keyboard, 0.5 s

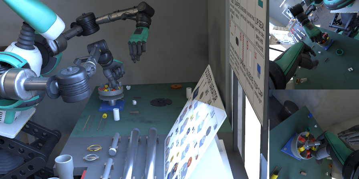R -113 537 1646, 30 96 -3, 8 0 100, 7, tips 15 30 124, 16 61 125, 6 45 63, -10 42 56, -22 42 51. L -25 453 1754, 0 100 0, 41 0 91, 7, tips 15 -31 124, 16 -63 125, 6 -43 74, -10 -41 66, -21 -39 60. Base. Camera 626, -2 32 95, 100 7 0

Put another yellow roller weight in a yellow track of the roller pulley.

R> d9 r44 s6 e3 z7 thumb 0 -4 0 index 0 6 0 middle 0 -1 6 ring 0 -2 6 little 1 -2 4
